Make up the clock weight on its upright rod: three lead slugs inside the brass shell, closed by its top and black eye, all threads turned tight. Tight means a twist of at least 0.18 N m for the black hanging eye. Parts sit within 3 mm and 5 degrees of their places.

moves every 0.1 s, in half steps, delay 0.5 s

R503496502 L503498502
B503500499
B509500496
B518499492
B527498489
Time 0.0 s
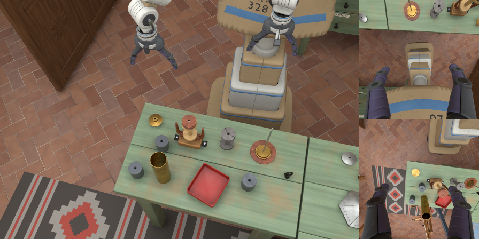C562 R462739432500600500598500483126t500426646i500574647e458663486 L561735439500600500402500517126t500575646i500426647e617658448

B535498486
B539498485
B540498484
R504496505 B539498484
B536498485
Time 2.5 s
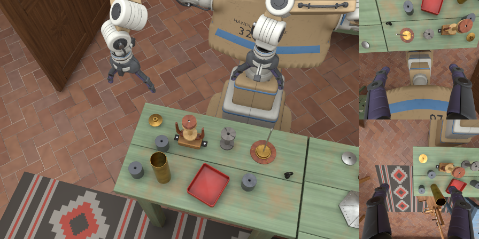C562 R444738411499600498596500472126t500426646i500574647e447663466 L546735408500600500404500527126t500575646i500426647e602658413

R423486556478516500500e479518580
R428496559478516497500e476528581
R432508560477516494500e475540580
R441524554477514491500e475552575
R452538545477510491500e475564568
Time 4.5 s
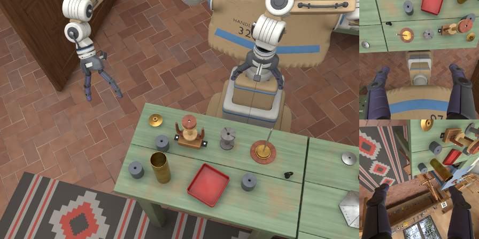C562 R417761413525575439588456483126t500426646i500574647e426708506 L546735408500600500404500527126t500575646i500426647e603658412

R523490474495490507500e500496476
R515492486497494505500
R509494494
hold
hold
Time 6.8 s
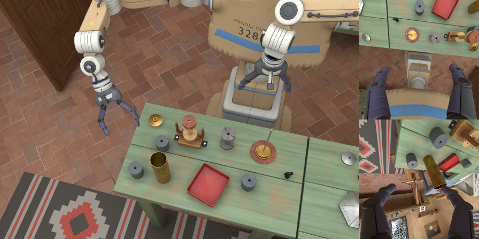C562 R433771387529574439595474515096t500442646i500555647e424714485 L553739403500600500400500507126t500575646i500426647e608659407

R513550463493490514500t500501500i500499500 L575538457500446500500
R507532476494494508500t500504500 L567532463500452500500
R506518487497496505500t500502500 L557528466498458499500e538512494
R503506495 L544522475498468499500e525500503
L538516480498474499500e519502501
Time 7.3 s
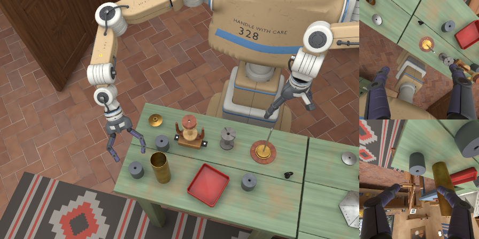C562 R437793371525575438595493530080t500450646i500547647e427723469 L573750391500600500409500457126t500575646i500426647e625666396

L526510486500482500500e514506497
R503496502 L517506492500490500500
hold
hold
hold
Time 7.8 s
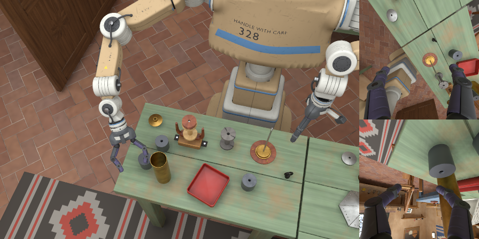C562 R438800365524574437594499535076t500453646i500546647e431728462 L588758382500600500432500426126t500575646i500426647e638671392

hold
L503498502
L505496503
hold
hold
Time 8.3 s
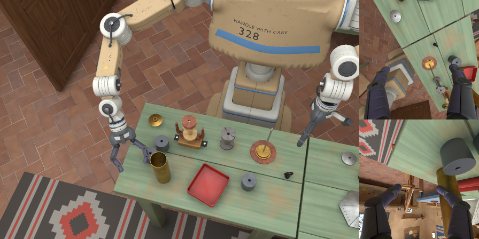C562 R438800365524574437594499534076t500453646i500546647e431728462 L590760380500600500437500422126t500575646i500426647e641672392

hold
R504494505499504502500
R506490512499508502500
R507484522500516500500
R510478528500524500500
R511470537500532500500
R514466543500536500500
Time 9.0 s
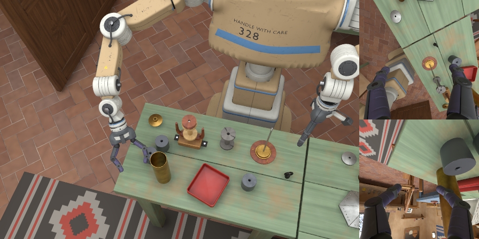C562 R438800365524574437594499534076t500453646i500546647e431728462 L590759380500600500437500422126t500575646i500426647e641671392

R513468541500534500500
R513476533500528500500
R513484523500522500500
R513492516500518500500
R521502512500518500500
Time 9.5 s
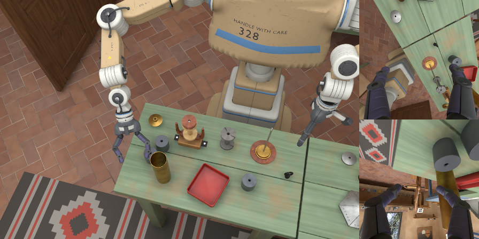C562 R440795372509574433599500514076t500453646i500546647e427726471 L590759380500600500437500422126t500575646i500426647e641671392

R529510510500522500500
R536520508502530501500
R542526507502534501500
R538526504500532500500e525524442
R530522502500528500500
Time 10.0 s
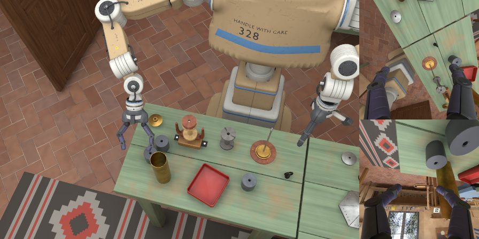C562 R442791379494574433600500491076t500453646i500546647e426724477 L590759380500600500437500422126t500575646i500426647e641671392

R522514500500520500500
R514508500500512500500
hold
hold
hold
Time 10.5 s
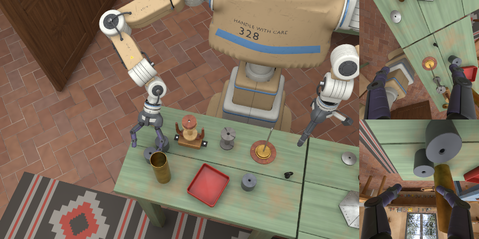C562 R451798380477574437594500465076t500453646i500546647e429730467 L590759380500600500437500422126t500575646i500426647e641671392

R503510502t500505500i500495500
R503524502
R503538502
R502542501t500504500i500495500
R502536504t500504500i500495500
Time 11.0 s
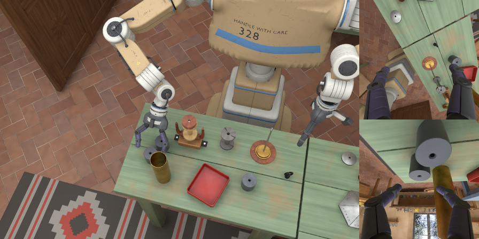C562 R453800380472574439591500458076t500453646i500546647e432732462 L590759380500600500437500422126t500575646i500426647e641671392

R501522503t500505500i500495500
R501508503t500505500i500495500
R502500501t500505500i500495500
Rt500505500i500495500
Rt500505500i500495500
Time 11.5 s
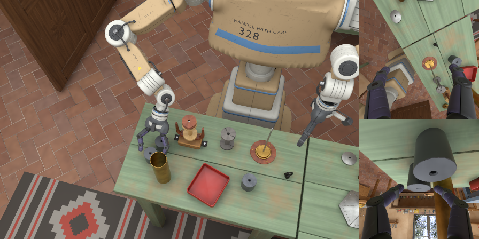C562 R453809380472574439591500458064t500459646i500540647e433736462 L590759380500600500437500422126t500575646i500426647e641671392

Rt500501500i500495500
Rt500506499i500491498
Rt500518495i500474492
Rt500529490i500460483
Rt500531488i500457480
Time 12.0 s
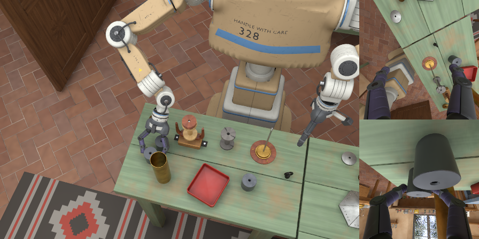C562 R453811380472574439591500458050t500467646i500533647e433737463 L590759380500600500437500422126t500575646i500426647e641671392

R503486502t500532488i500456480
R503472502
R502452501
R503434499497498501500
R505422503499492502500
R507426505499488502500e490464500
R502428504499486502500e485462507
R503434502500484500500e489468509
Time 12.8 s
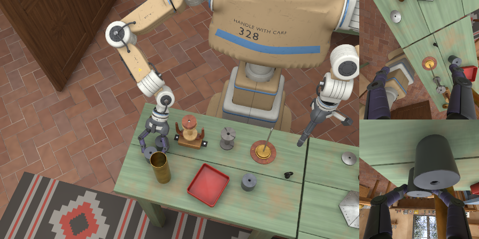C562 R453810381473575440591500459045t500469646i500531646e433737463 L590760380500600500437500422126t500575646i500426647e641671392

R505434503500484500500e492470509
R508434503500482500500e487468513
R507434505500482500500e492468512
R509434504500482500500e489470512
R511432505497482501500e494470513
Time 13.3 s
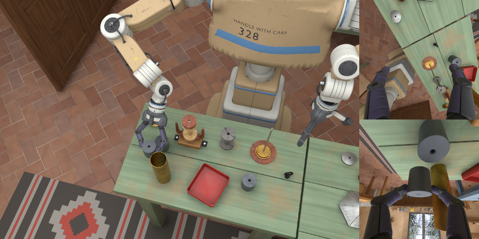C562 R453796381476574437593500464045t500470646i500531646e430729464 L590759380500600500437500422126t500575646i500426647e641671392

R513434506497482501500e498474511
R514434507500482500500e494476508
R517434507500482500500e497476505
R523424509500480500500e495470504
R533416513500476500500e497468501
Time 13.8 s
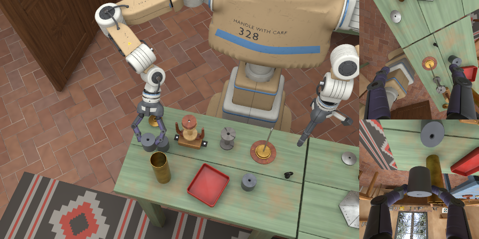C562 R454780381488575435598500481045t500470646i500531646e427721468 L590759380500600500437500422126t500575646i500426647e641671392

R549410517500472500500e501464491
R565410518498472499500e506454487
R583422521498472499500e508450481
R595442524500472500500e515450471
R604472525500474500500e519464462
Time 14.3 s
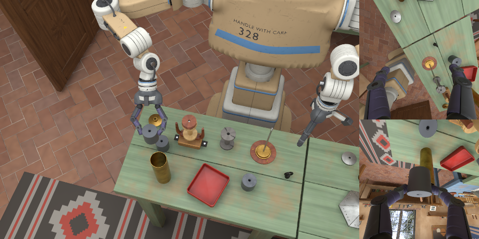C562 R457766382497574433600500496045t500470646i500531646e426715471 L590759380500600500437500422126t500575646i500426647e641671392

R612488521500476500500e522478447
R614504518500476500500e531488434
R613510512498478499500e539490430
R614514508498480499500e547478428
R614512503501482498500e558476423
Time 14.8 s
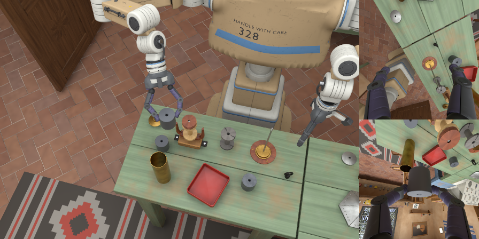C562 R473747386514574434598500520045t500470646i500531646e428703467 L590760380500600500437500422126t500575646i500426647e641671392

R611504494500484500500e569480421
R613498488500484500500e578488422
R612486482498486499500e584486431
R612480482498488499500e588484439
R609484485498492499500e592484447
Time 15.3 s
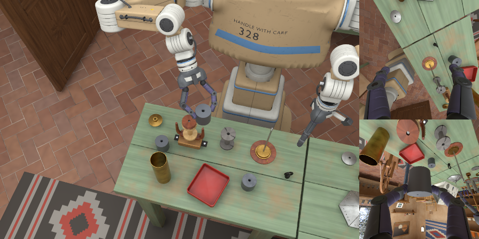C562 R505749390528574439591500542045t500470646i500532647e437698450 L590759380500600500437500422126t500575646i500426647e641671392

R608492491500492500500e592492454
R598504499e585504461
R577512504498496499500e571506474
R553510507e547506484
R529504508e523508491
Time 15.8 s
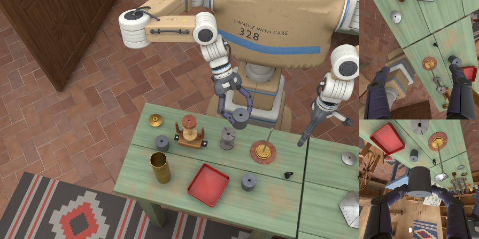C562 R532750386535574443585500553045t500470646i500532647e458693430 L591760380500600500437500422126t500575646i500426647e641671392

R508498506e507504497
Re498506499
Re494502501
hold
hold
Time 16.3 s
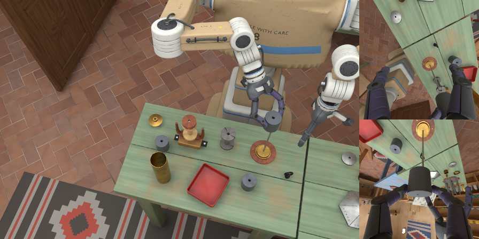C562 R557753385538575445582501557045t500470646i500532647e480693421 L591760380500600500437500422126t500575646i500426647e641671392

hold
Rt500530489i500455479
hold
R494490505
hold
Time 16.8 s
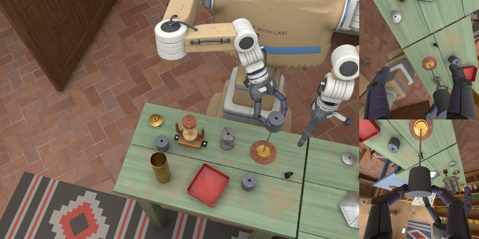C562 R560754385538574445582500557045t500470646i500532647e482694420 L591760380500600500437500422126t500575646i500426647e641671392

hold
R498492506
hold
R499496504501500498500
R499502502
R499510502503500499500
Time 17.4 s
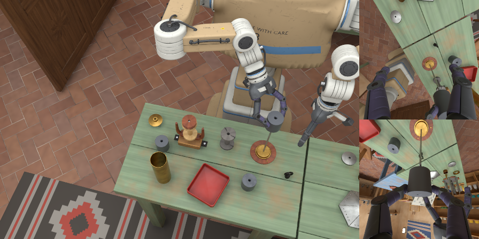C562 R559754385538574445582500557045t500470646i500532647e481694421 L591760380500600500437500422126t500575646i500426647e641671392

R499512502
R499516504
R498520506
R498534506
R498550503e495544494
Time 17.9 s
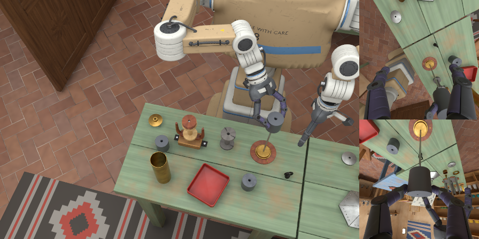C562 R560755385539575446582499557045t500470646i500532647e481695420 L591760380500600500437500422126t500575646i500426647e641671392

R497568505e493550495
R497574505
R497578505
R498576503
R498576506
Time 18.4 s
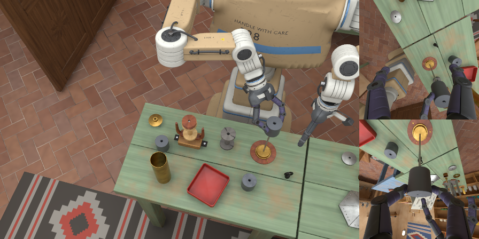C562 R560764384539575446582499557045t500470646i500532647e481700419 L591760380500600500437500422126t500575646i500426647e641671392

R498576506
R498572506e491558513
R498566506e494546513
R498552506e498534511
R497534505e497522508
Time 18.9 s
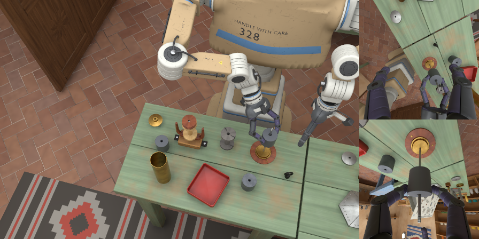C562 R560786384538575446582499557045t500470646i500532647e480717418 L591760380500600500437500422126t500575646i500426647e641671392

R499516504e499512504
R499506504e501506503
R499502504
R498496503
hold
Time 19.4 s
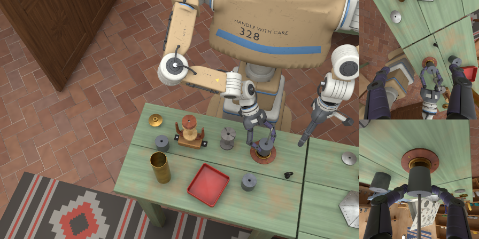C562 R560805384538575446582499557045t500470646i500532647e479732421 L591760380500600500437500422126t500575646i500426647e641671392

hold
R501498503t500517495i500473491
Rt500502500i500497500
Rt500498500i500502500
Rt500496500i500504500
R498498503t500493500i500506500
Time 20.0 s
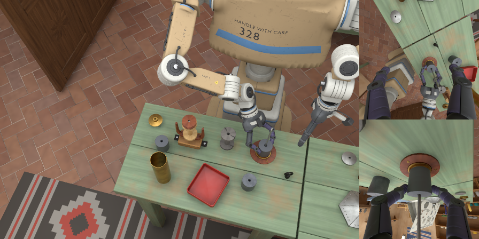C562 R560808384539575446582499557045t500470646i500532646e479734422 L591760380500600500437500422126t500575646i500426647e641671392

Rt500493500i500506500
Rt500496500i500503500
hold
R497494505t500493500i500507500
R492490512
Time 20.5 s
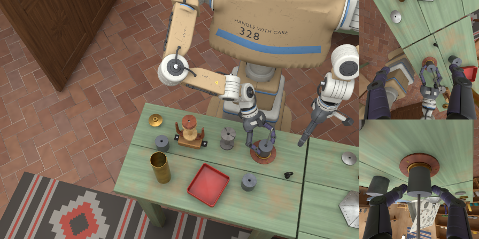C562 R560808384539575446582499557051t500467646i500534647e479734422 L591760380500600500437500422126t500575646i500426647e641671392

R488484518t500494500
R485478521
R484466520500496500500
R484452513500492500500
R479440502500490500500
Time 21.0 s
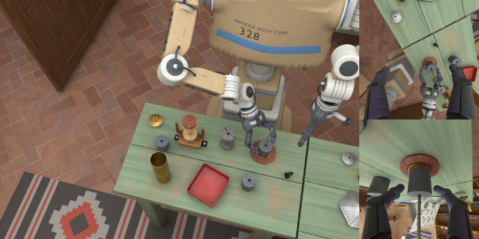C562 R560808385539575446582499557064t500460646i500540647e479734422 L591760380500600500437500422126t500575646i500426647e641671392

R469430496500486500500
R460438492500486500500e448446513
R454456486499488502500e444460518
R452476474497488501500e447478524
R457496463498488499500
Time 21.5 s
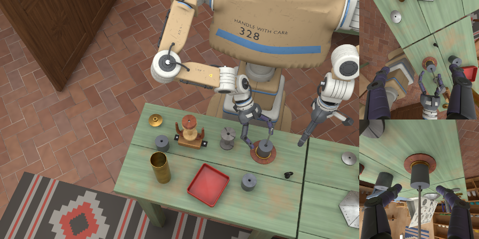C562 R555799389541575448580499560075t500454646i500545647e474730422 L591760380500600500437500422126t500575646i500426647e641671392

R464512446500490500500
R473526426500490500500
R488532412500490500500
R500532408498490499500
R507530412497494501500
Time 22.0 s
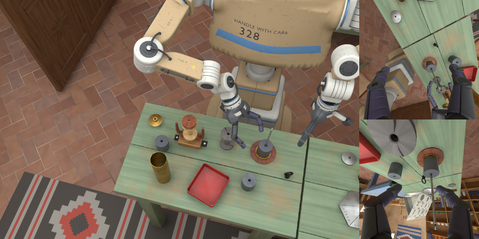C562 R545788384546574452572500569075t500454646i500546647e461719426 L591760380500600500437500422126t500575646i500426647e641671392

R510524425497496501500
R511516445
R509508465
R505504482
R502500494500500500500
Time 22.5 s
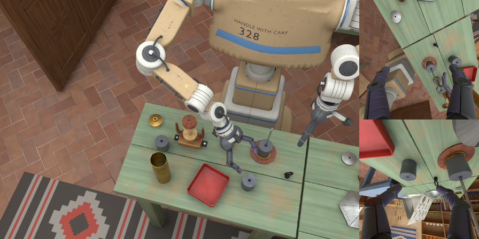C562 R541796363551574457565499576075t500454646i500546647e462723426 L591760380500600500437500422126t500575646i500426647e641671392

hold
hold
hold
hold
hold
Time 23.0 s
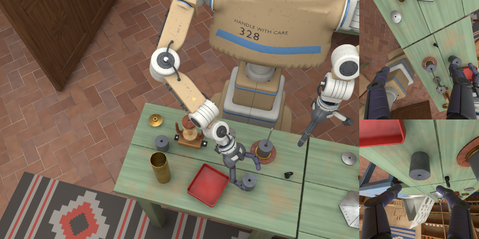C562 R543800352551574457564500577075t500454646i500546647e473726422 L591760380500600500437500422126t500575646i500426647e641671392

R501498503
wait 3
R498510506t500505500i500495500
R495524507
R497540505t500505500
R498544503t500505500i500495500
R499536504t500505500i500495500
R499526504t500505500i500495500
Rt500505500i500495500
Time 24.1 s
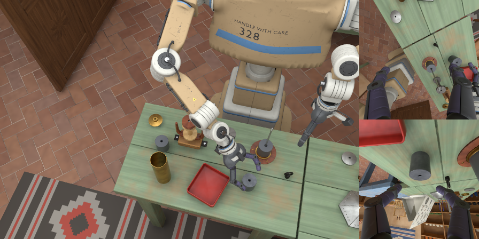C562 R543801352552574457564500577074t500455646i500545647e474727422 L591759380500600500437500422126t500575646i500426647e641671392

Rt500505500i500495500
Rt500505500i500495500
R498498503t500505500i500495500
Rt500501500i500499500e505494496
Rt500511497i500482495
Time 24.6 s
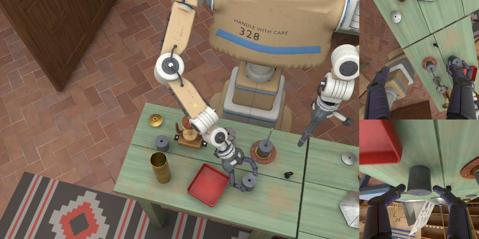C562 R542811352552574457564500577058t500463646i500537647e476733423 L591760380500600500437500422126t500575646i500426647e641671392

Rt500523493i500466488
Rt500531488i500456480
hold
R498494503t500531488i500456480
R499492502
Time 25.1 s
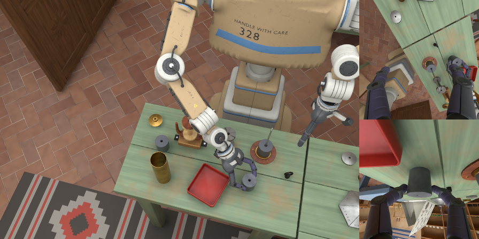C562 R542811352552574457564500577049t500467646i500534647e476733422 L591760380500600500437500422126t500575646i500426647e641671392

R499482502
R499470504
R502440504
R506412509
R508386520
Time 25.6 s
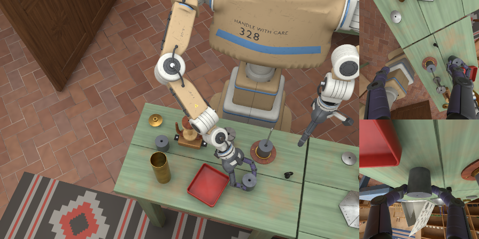C562 R542811352551574457564500577045t500469645i500531646e476732422 L591760380500600500437500422126t500575646i500426647e641671392

R510378531
R514376539
R517384543
R519384542e492432504 Le495502497
R519386542e497432505
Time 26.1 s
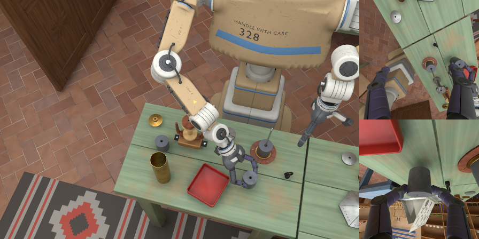C562 R543802353551575457564500577045t500469645i500531646e473727422 L591760380500600500437500422126t500575646i500426647e641671392

R523386547e500430507
R525396551e507434507
R529416554e510446507
R532440556e511458505
R531472560e514476500
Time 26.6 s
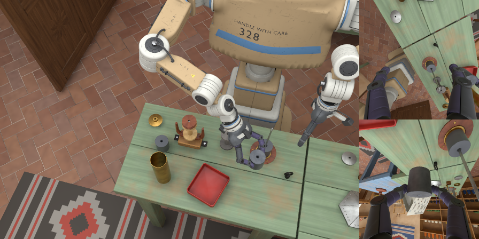C562 R546774362551575457564500576045t500469645i500531646e466709423 L591759380500600500437500422126t500575646i500426647e641671392

R533490561e518492495
R525504549e513500495
R515504532e511504495
R504498515e504502498
hold
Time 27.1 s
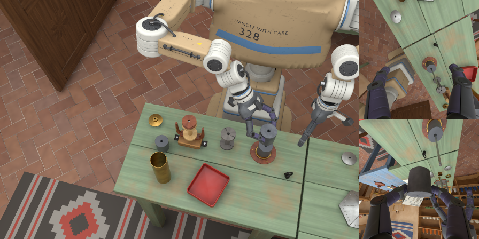C562 R553754373551574457564500577045t500469645i500531646e468694425 L591760380500600500437500422126t500575646i500426647e641671392

R498490503
hold
R498494506
R499500504500500500500
R499510504502500501500
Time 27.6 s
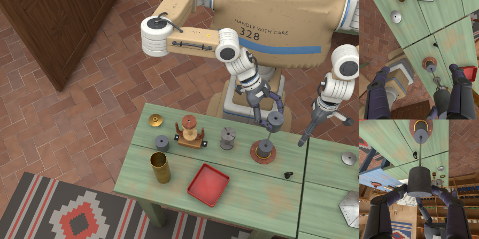C562 R560754384551574457564500577045t500469645i500531646e471694424 L591760380500600500437500422126t500575646i500426647e641671392

R498514503
R498516503
R498522503
R499534504500500500500e502528494
R498554506e500542493
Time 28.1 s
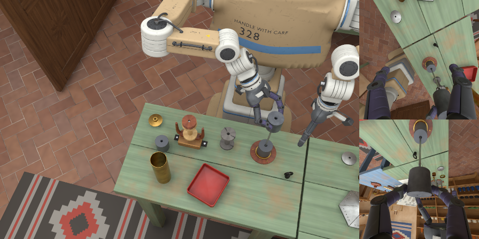C562 R560755384551574457564500577045t500469645i500531646e471694423 L591760380500600500437500422126t500575646i500426647e641671392

R497572505e497552493
R498578503e496558495
R497580505
R498576506
R497568505
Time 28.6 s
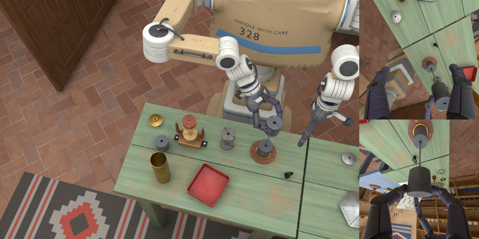C562 R560763384551575458564499577045t500469645i500531646e472699422 L591760380500600500437500422126t500575646i500426647e641671392

R498550506
R498526503
R499512504
R498506503
R499500504
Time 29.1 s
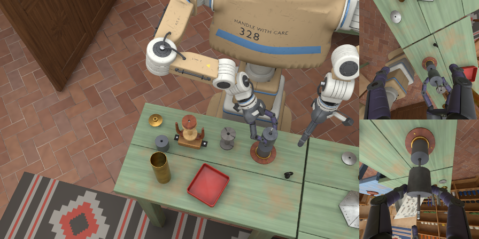C562 R560785384551575458564499577045t500469645i500531646e472715421 L591760380500600500437500422126t500575646i500426647e641671392

R497496505
hold
hold
R501498503t500524492i500466487
Rt500508498i500488497
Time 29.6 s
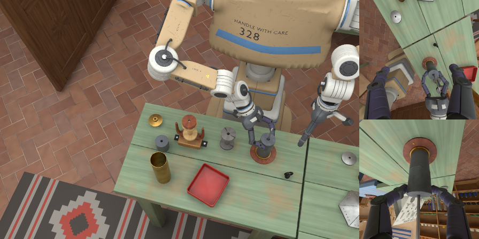C562 R560795384551575458564500577045t500470645i500531646e472723422 L591760380500600500437500422126t500575646i500426647e641671392

Rt500499500i500501500
R499496502t500497500i500503500
Rt500496500i500504500
Rt500493500i500507500
R498498503t500495500i500504500
R494494508t500489500i500510500
R485488514
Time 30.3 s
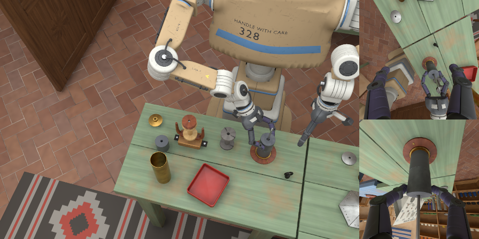C562 R560795384551575458564499577049t500467646i500533646e472723422 L591760380500600500437500422126t500575646i500426647e641671392

R471472524e470476508
R456458533e454460514
R438446537502498501500e437450525
R422438536503494502500
R410436533502492504500
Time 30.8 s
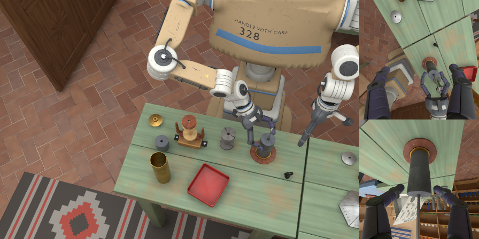C562 R559794385551575458564499577068t500457646i500541646e471723422 L591760380500600500437500422126t500575646i500426647e641671392

R404442531502492504500
R399448527503492502500
R395452525503492502500
R392462523502490504500
R392468520502490504500e438484598
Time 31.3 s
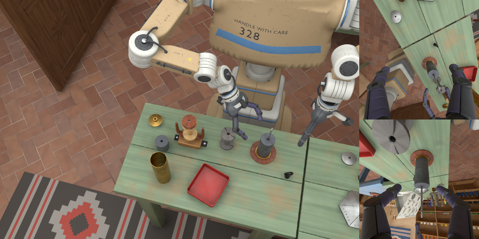C562 R544782393551576460562500578076t500453646i500545646e458713428 L591760380500600500437500422126t500575646i500426647e641671392

R390476519503492502500e452488595
R387482517503492502500
R387492512502492504500
R388502511502492504500
R389514506501492503500
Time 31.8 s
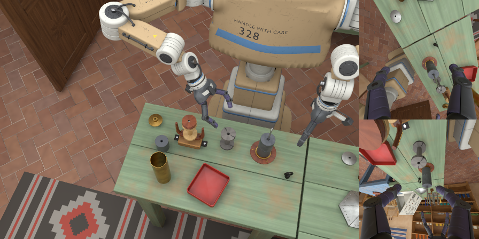C562 R517770400552578464557500582076t500453646i500546646e436704449 L591759380500600500437500422126t500575646i500426647e641671392

R391526503501494503500
R401542495502494504500
R410558487502494504500
R432574475502494504500e508512457
R449588468501494506500e514518441
